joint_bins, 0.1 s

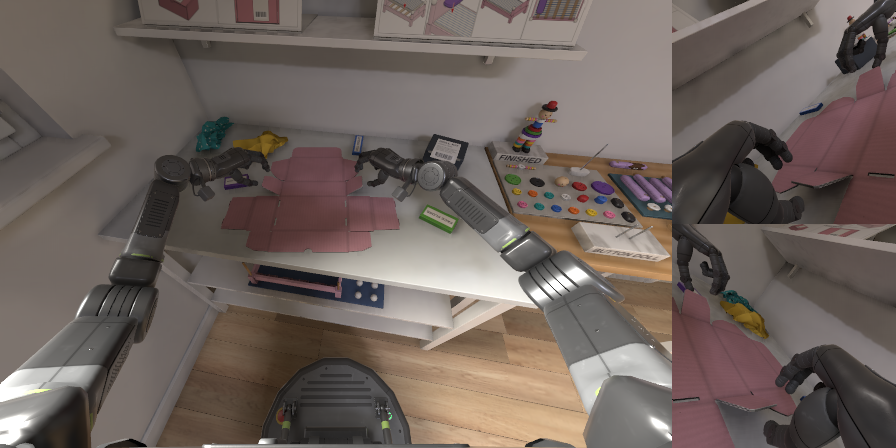R joints 59 33 -53 78 80 -28 -24, 668 -89 58, 38 38 -84, 60 59 54, 39, tips 15 20 124, 24 74 125, 6 74 125, -10 40 66, -21 39 60. L joints 47 29 -14 69 85 -56 -55, 669 233 58, 38 -39 -84, -59 60 -54, 40, tips 15 -20 124, 24 -75 125, 6 -74 125, -10 -40 67, -22 -39 59. Torso joints 216. Base. Head 0 46. Camera 132 0 514, 61 0 -79, 0 -100 0

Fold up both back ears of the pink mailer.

126 127 128 127 129 130 126 105 128 128 128 128 128 128 128 128 128 128 128 128 128 128 128 127 127 128 127 128 129 126 105 128 128 128 128 128 128 128 128 128 128 128 128 128 128 128 128 128 128 128 128 128
